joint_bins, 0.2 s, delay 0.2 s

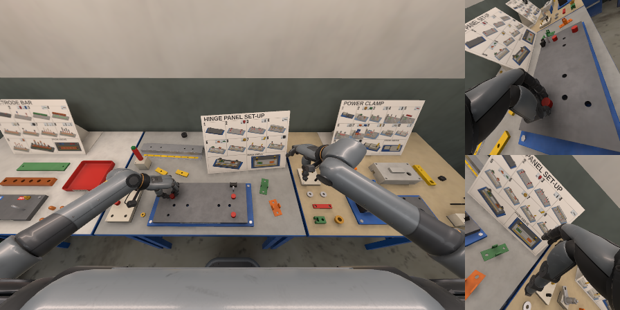R joints -4 65 -19 132 37 -59 34, 480 -265 190, 0 -1 -100, 97 26 0, 96, tips 17 -13 122, 29 106 123, 6 107 125, -18 107 121. L joints -6 63 -23 113 82 -48 -43, 416 278 50, -6 -4 -100, -49 87 -1, 12, tips 17 -30 123, 25 -63 125, 6 -55 123, -13 -42 57. Torso joints 816. Base. Head 0 52. Camera 124 -1 714, 62 0 -79, 0 -100 0

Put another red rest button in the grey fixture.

127 128 129 128 128 128 128 255 128 128 128 128 128 128 128 128 128 128 128 128 128 128 128 128 127 128 129 49 128 130 128 128 125 128 128 125 129 128 128 128 128 128 128 128 128 128
